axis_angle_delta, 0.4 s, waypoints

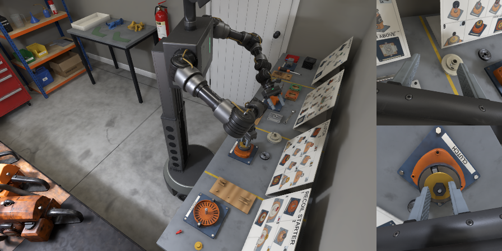R 424 -236 91, 0 1 -100, -69 72 0, 32. L 583 42 173, 57 -59 -57, -72 -69 0, 66. Base. Camera 413 -1126 1100, -25 66 -71, 95 29 -6

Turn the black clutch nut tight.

right position: 0.0 0.0 7.3; rotation: -0.01 0.04 1.00 5.5
left position: 0.0 0.0 0.0
base: 0.0 0.0 0.0
